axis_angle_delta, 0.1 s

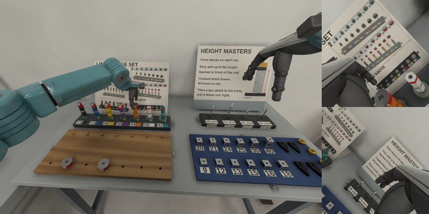R 480 -291 303, 0 0 -100, 100 0 0, 96, tips 15 -12 123, 21 106 124, 4 106 125. L 696 100 112, 0 0 -100, -100 10 0, 38, tips 15 -11 124, 15 -83 126, 7 -43 74. Base. Camera 175 -4 462, 81 -4 -59, -5 -100 0

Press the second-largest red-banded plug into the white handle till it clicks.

right position: 0.0 0.0 0.0
left position: -1.4 1.3 1.4; thumb: 0.0 0.0 0.0; index: 0.0 0.0 0.0; middle: 0.0 0.0 0.0
base: 0.0 0.0 0.0
